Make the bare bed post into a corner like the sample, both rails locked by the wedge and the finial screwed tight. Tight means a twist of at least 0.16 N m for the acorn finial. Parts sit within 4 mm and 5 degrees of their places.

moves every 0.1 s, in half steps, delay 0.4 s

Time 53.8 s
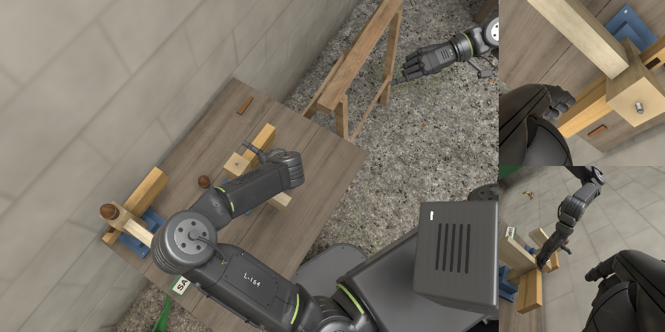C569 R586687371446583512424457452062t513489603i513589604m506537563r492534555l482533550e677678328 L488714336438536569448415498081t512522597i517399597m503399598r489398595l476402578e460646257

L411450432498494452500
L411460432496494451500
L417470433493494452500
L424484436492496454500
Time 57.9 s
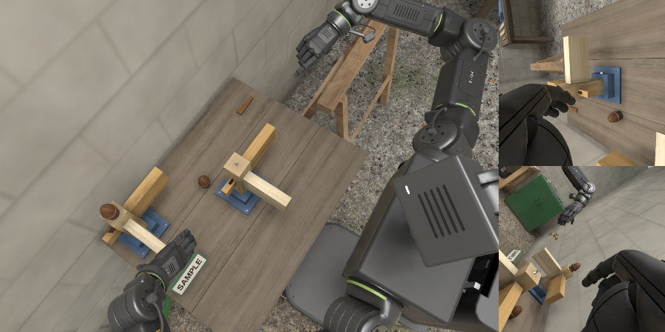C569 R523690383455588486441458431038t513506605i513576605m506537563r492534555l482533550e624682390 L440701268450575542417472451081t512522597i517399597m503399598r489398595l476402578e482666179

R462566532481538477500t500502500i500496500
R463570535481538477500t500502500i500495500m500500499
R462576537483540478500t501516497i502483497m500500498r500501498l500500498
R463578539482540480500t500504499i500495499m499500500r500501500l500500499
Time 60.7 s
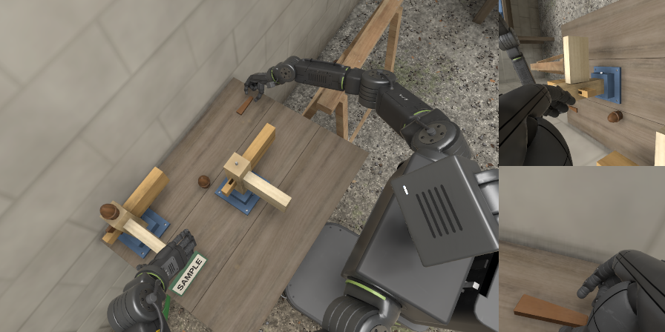C569 R486777421465587464429500570022t513516604i513562605m506537563r492534556l482533550e580717384 L440701268450575542417472451081t512522597i517399597m503399598r489398595l476402578e483667179

R501498503
hold
hold
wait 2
R485516488
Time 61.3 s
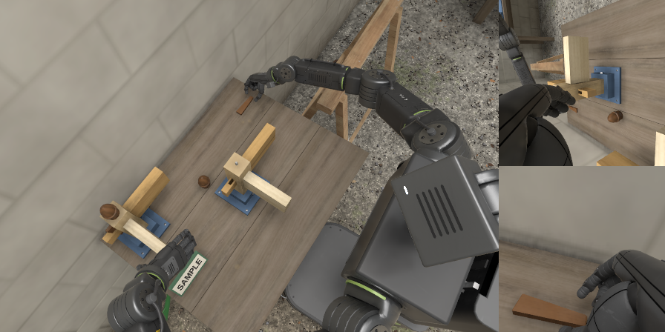C569 R486777421466587465429500570022t513516604i513562605m506537563r492534556l482533550e580717384 L440701268450575542417472451081t512522597i517399597m503399598r489398595l476402578e483667179

R472532478500498500500
R469546475
R478548480
R490534487
R498518493
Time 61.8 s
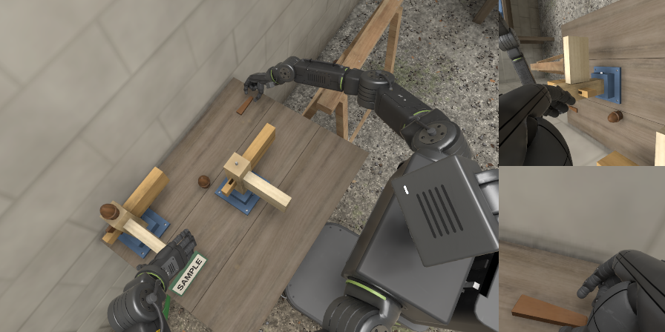C569 R484780420466587464428500570022t513516604i513562605m506537563r492534556l482533550e577719382 L440701268450575542417472451081t512522597i517399597m503399598r489398595l476402578e483667179

hold
hold
hold
Rt498500501i499500501
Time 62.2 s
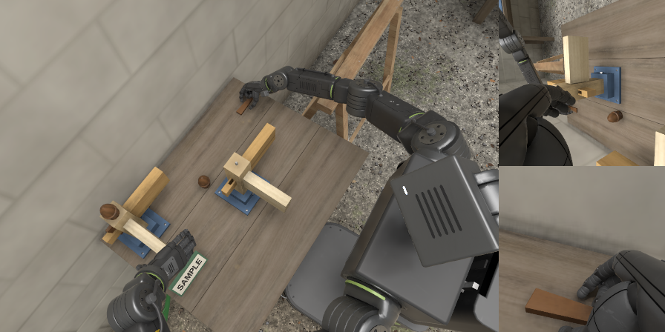C569 R481786418466587464428500569022t513516604i513563605m506537563r492534556l482533550e571721379 L440701268450575542417472451081t512522597i517399597m503399598r489398595l476402578e483667179

Li501502502m500500501r500502501
Lt501496503i501505504m501503503r500516503l500507505
Lt501492505i502509506m502507505r501553495l502532512
Lt501490505i502510505m502510505r502563472l505558497
Rt498499500 Lm501508504r502545458l506555469
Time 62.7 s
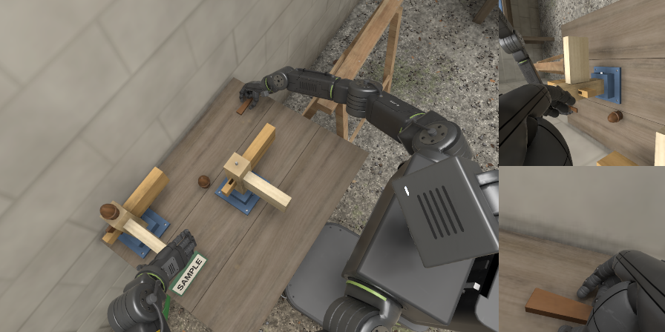C569 R481786418466587464428500569021t513516605i513562605m506537563r492534556l482533550e571721379 L440701268450575542417472451081t512522597i517399597m503399598r489398595l476402578e483667179

Lt500496502r501517467l504532464
Ri499501499 Ll501506476
Lr501500496l500500493
Rt497499499
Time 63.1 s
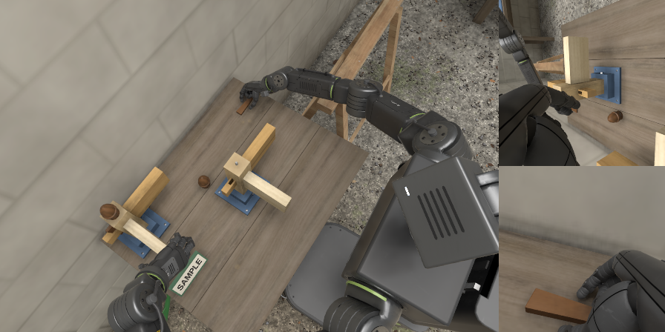C569 R481785418466587464428500569021t513516605i513562606m506537563r492534556l482533550e571721379 L440701268450575542417472451081t513513602i520409603m505407604r490459581l479450585e482667179

Rt498504499i500497500 Lr500500499l501500498
Rt499505500i500496501 Lr500500499
R503506497t499505500
Rt499504500i500495500 Ll500500499
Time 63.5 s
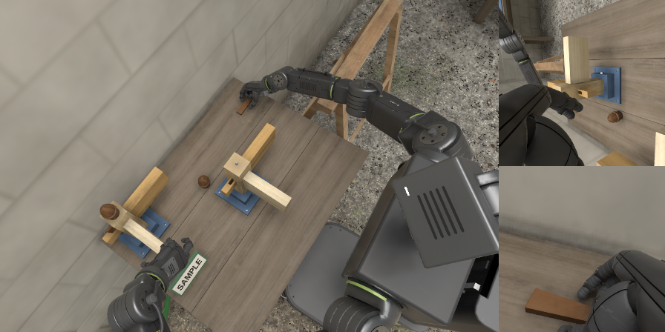C569 R481786418466587464428500569022t513516604i512563605m506537563r492534556l482533550e571721379 L440701268450575542417472451081t513511603i520411604m505410605r492466556l482468552e482667179

Rt500504500i501493500
Rt500504500i501492499
Rt499505500
Rt499505500i500492499
Ri500495500
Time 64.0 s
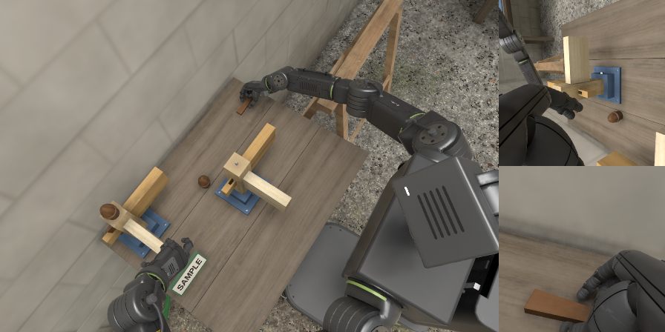C569 R481785418465587465428499570016t513520605i512561606m506537563r492534556l482533550e571721379 L440701268450575542417472451081t513511603i520411604m505410605r492466556l482467551e482667179

Rt498505500i500496500
Rt499503499i500498499
Rt499511497i501492497m500500498r500500498l501500499
Rt500517494i502486495m500500497l501500498
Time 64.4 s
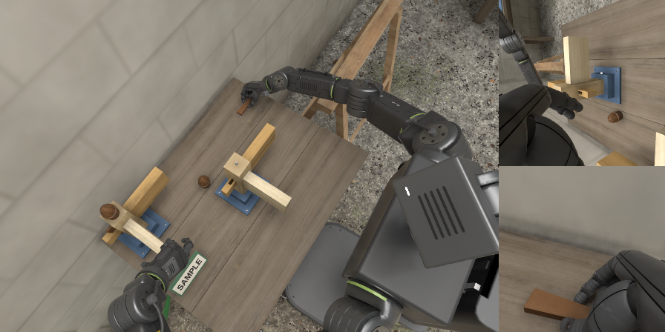C569 R482786418466587465428500569009t514524605i513553605m506537563r492534556l482533550e571721379 L440701268450575542417472451081t513511603i520411604m505410605r492466556l482467550e482667179

Rt500519493i503485494r500500497
Ri503485494m500500497l501500498
Rr500500498l501500498
R501506498m500500497r500500498
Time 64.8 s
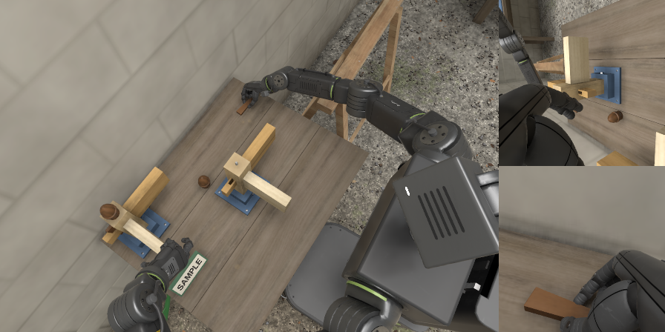C569 R482786418466587464428500569007t515525605i513551605m506537561r492534555l482533549e571721379 L440701268450575542417472451081t513511603i520411604m505410605r492466556l482467550e482667179

Rr500500498l500500498
hold
Rm500500498r500500498l500500498
hold
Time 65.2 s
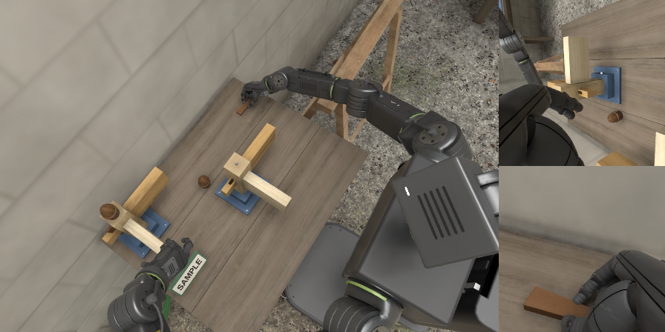C569 R482786418466587464428500569006t515525604i514551605m506537558r492534552l483533547e571721379 L440701268450575542417472451081t513511603i520411604m505410605r492466556l482467550e482667179

Rm500500498r500500498l500501498
hold
R501494498m500500498r500501498
R503476497e521486517
R504448495501500503500e538474530
R508422490499502504500t501512497i500490497m500501499r499501499l500501500
R507402481497504507500t502514496i501488496
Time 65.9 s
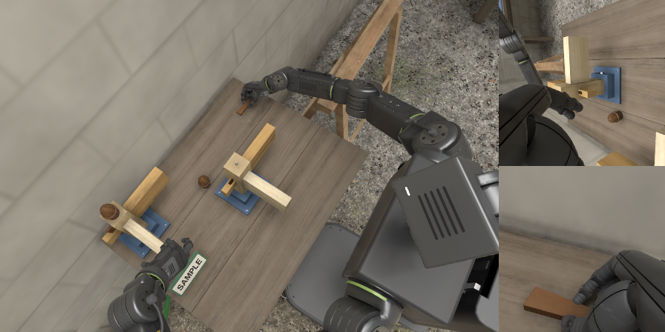C569 R481786418466587464428500569006t515526604i514551605m506537554r492534548l482534543e571721379 L440701268450575542417472451081t513511603i520411604m505410605r492466556l482467550e482667179

R504388474496506511500t502516495i501486495
R496382462493508517500t502517495i503483494r500501499
R487384450489510522500
R479390438485514526500t501517494
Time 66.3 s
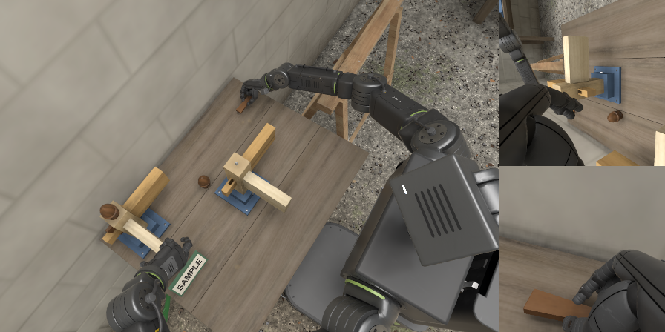C569 R482778417465587465429500570006t513526604i513551605m506538553r492535547l482534543e579716384 L440701268450575542417472451081t513511603i520411604m505410605r492466556l482467550e483667179

R475396428485514528500
R470404419483514532500
R466412411482514534500
R462422405482514536500
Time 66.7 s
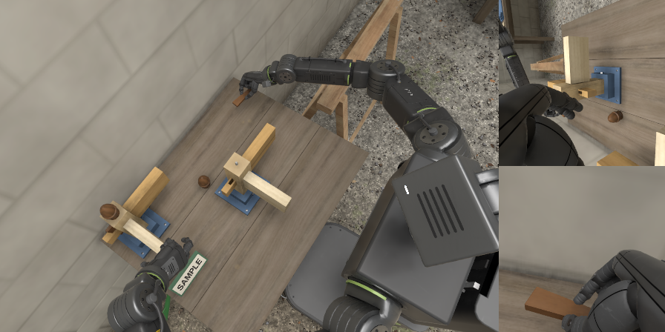C569 R480759411455582464433496574006t514526604i514551605m506538553r491536547l482535543e588711388 L440701268450575542417472451081t513511603i520411604m505410605r492466556l482467550e483666179

R460430400482514536500
R459436398482512536500
R458442395479512537500e467576442
R459448398479510537500
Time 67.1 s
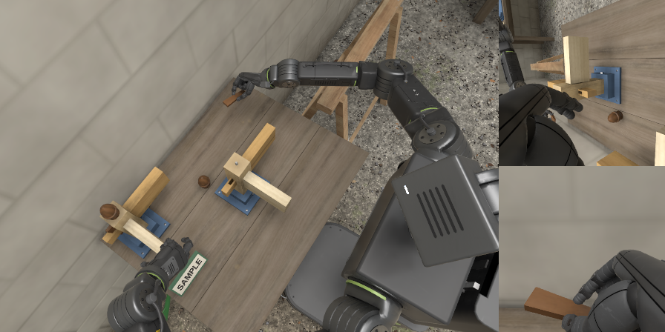C569 R474742397438569462440491580006t514527604i514552605m506538553r492536547l482535543e590715386 L440701268450575542417472451081t513511603i520411604m505410605r492466556l482467550e483666179

R463456402480510535500
R472468424485508526500
R486482454
R495492481497502507500t502513495i502485494l500501499
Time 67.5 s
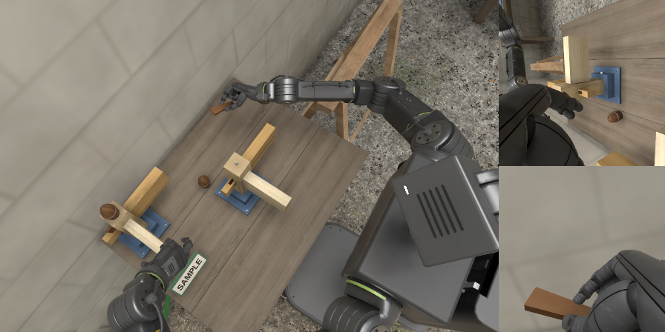C569 R466731380424550460448489585006t514527604i514552605m506538553r492536547l482535543e586727378 L440701268450576542417472451081t513511603i520411604m505410605r492466556l482467550e483666179

Rt501508498i501490497
Rt501506498i501492497
R504500501499500502500r500500501l500500501
Rt500508498i501493498m500500501
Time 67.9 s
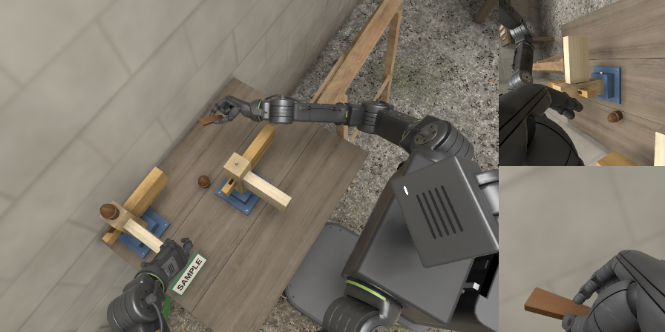C569 R461726368416536460453489588006t514527604i514552605m506538553r492536547l482535543e581735369 L440701268450575542417472451081t513511603i520411604m505410605r492466556l482467550e483666179

hold
R502498501
B499503492
B498509478
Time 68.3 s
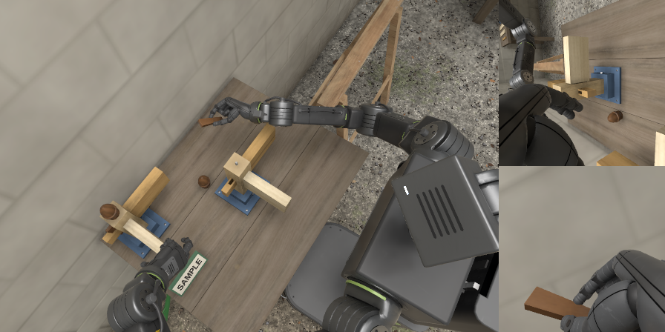C569 R461726368415535460454489588007t515525604i513551605m506538553r492536547l481536543e581736369 L440701268450575542417472451081t513511603i520411604m505410605r492466556l482467550e483666179

B497515462
R501498496 B497521448
B497525437
B496528430
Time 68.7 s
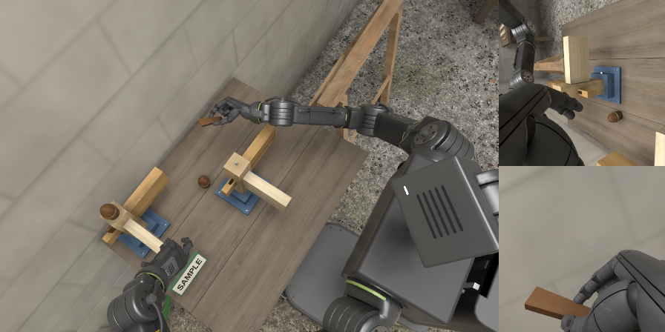C569 R462726369415535461455489589007t515526604i513552605m506538553r492536548l481535543e583736367 L440701269450575543417472452081t513511603i520411604m505410605r492466556l482467550e480667180

B496529426
B496529426
B496527431
B496524440
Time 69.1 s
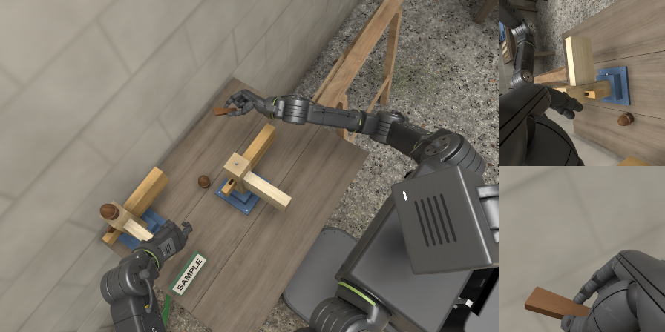C569 R476726378410535475469489595007t515526604i513552605m506538553r492536548l481535543e596736356 L439701283458575550410472466081t513511603i520411604m505410605r492466556l482467550e463666190

B497520451
B498514465
B499507481
hold
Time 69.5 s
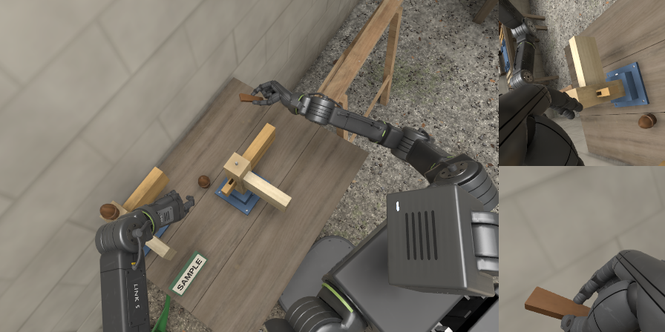C569 R496726387407535494489489599007t515526604i513552605m506538553r492536548l481535543e609736341 L440701301469575558405472485081t513511603i520411604m505410605r492466556l482467550e445666205

hold
hold
hold
hold
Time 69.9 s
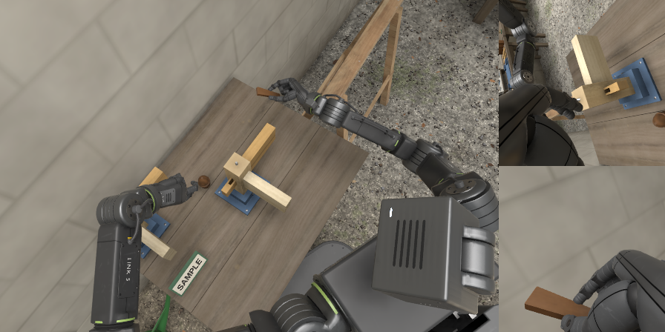C569 R505726389406535502498489599007t515526604i513552605m506538553r492536548l481535543e613736336 L441701309474576560404472493081t513511603i520411604m505410605r492466556l482467550e440666211

hold
hold
R500496496499500502500 L506500502501500498500t500499500i500502501m500501500
R477488476499502513500 L513506511506502491500t500494501i500510501m500507500
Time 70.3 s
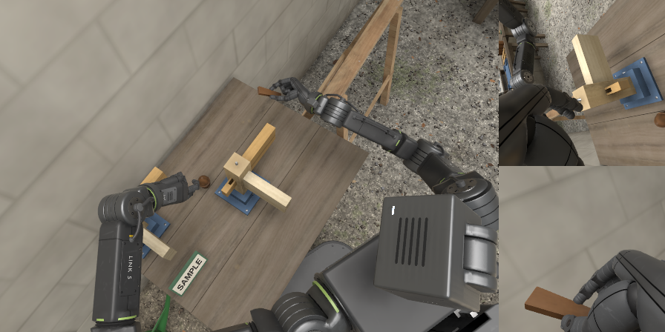C569 R505726389406535502498489599007t515526604i513552605m506538553r492536548l481535543e613736336 L442701309474575560404472493081t513511603i520411604m505410605r492466556l482467550e440667210

R453478451499502525500 L522512526512502481500t500489501i500515501m500512500
R429472425497504535500 L538506545516504470500t500485501i500512500m500512500
R417466411496504542500t500506498i501491497l501499500 L552492559521506463500t500487500i500511500m500512500
R415466400497502546500t500507498e391556384 L565476569522506461500t500488500i500512500m500512500
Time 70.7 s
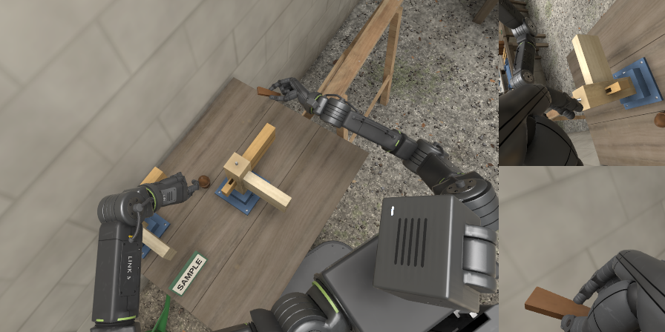C569 R504725388406533502498489599007t515526604i513552605m506538553r492536548l481535543e612737335 L442701310475575561404474493081t513509604i520414605m505412605r492466556l482467550e440667211

R418466397496502548500t500509497i502489496e392544371 L572464574524508460500t500487500i500512500m500512500
R431468391496500548500t500512497i502488496e406532368 L578458576525508458500t500494500i500505500m500511500
R444468392496500543500t500514496i502487495m500500499e422520377 L578456574526508456500t500496500i500504500m500505500
R464470400498498533500t500516495i502485494r500501499l500501499e454512404 L576466569523508458500t500497500i500502500m500503500
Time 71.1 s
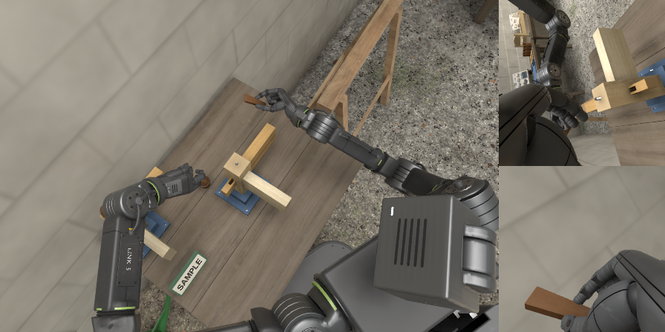C569 R491720375401512503502491600007t515525604i513551605m506538553r492536548l482535543e596747320 L450701319491572569400493494050t513493604i520431605m505428605r492466556l482467550e439667216

R481474413498498523500t500514496i502487495e478506435 L568478561522508459500t500501500i500501500
R495482442t501512496i502489496 L557506546517506468500t500492499i499505499m500505499r500500499l500500499
Rt501510497i502491497 L542528529513504477500t500498500i500501500m500501500r499500500
Rt500507498i501493498 L525530514t500493499i500503499m500503499r500500499
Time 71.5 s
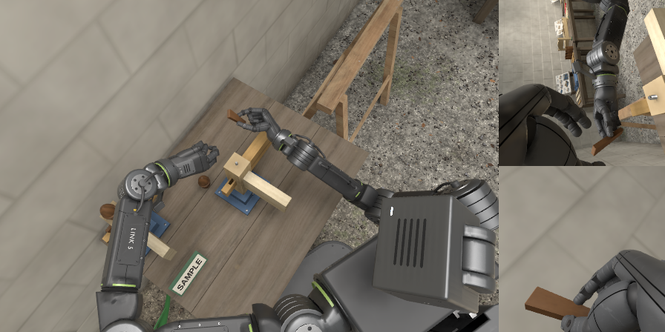C569 R480714357401488503504494600006t514526604i513551605m506538553r492536547l482535543e583751300 L463694331511562577402518500034t513485605i520439605m505438605r492466556l482467550e437667226

Rm500500501 L513518505505502493500t500502500i500498500m500498500r500500501
Rl500499501
Rr500499501 Lm500498501
hold
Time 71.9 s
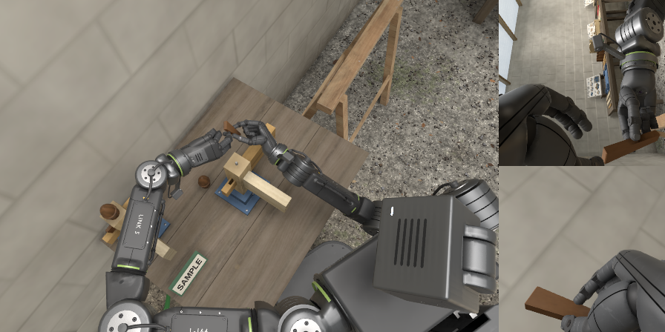C569 R479711350402483503504495600007t514525604i513551605m506538552r492537547l482536543e582752295 L471697338522553582406533504026t513480604i520442605m505441604r492466555l482467550e437672231

hold
hold
hold
L506498500
R505500498
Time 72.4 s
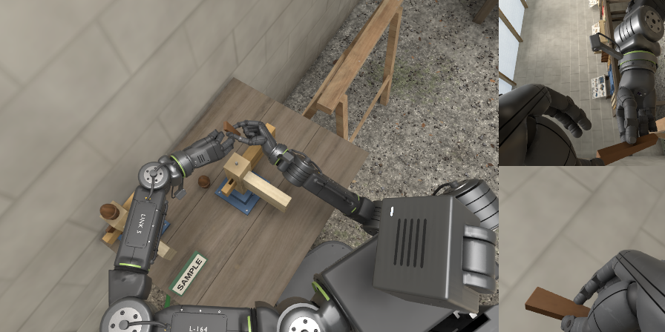C569 R479711350402483503504495600007t514525604i513552605m506538553r492536548l481535543e582752296 L471697338523552582406534505031t513483604i519440605m505439605r492466556l482467550e437673232

hold
hold
R503498499
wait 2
L510508523494500500500t500497501i500503501m500503500
L517518545490498498500t500490499i500504500m500505499r500500499
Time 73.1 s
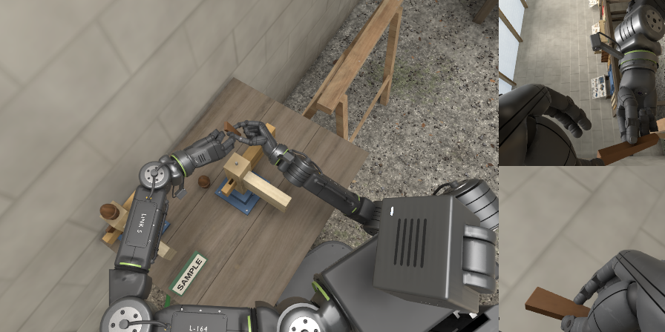C569 R479712350402483503504495600007t514525604i513552605m506538553r492536548l481535543e582752295 L471697338523552582406534505031t513483604i520440605m505439605r492466556l482467550e437673232

L520526557t500498500i500501500m500502500
L519526550t499500500i501500500m500501500
L514516531t500503500l500500501
Lt500501500
hold
L503500499500500500500
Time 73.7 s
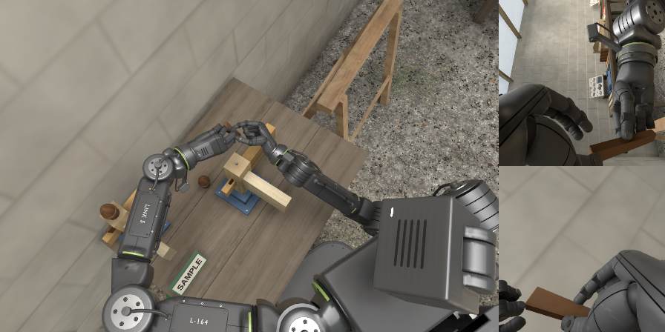C569 R479712350402483503504495600007t514525604i513552605m506538553r492536548l481535543e582752295 L473700345524556580406535503023t513478604i520442605m505442605r492466555l482467550e437673241

hold
hold
L504498500
Lt500496500i499506500m500505500
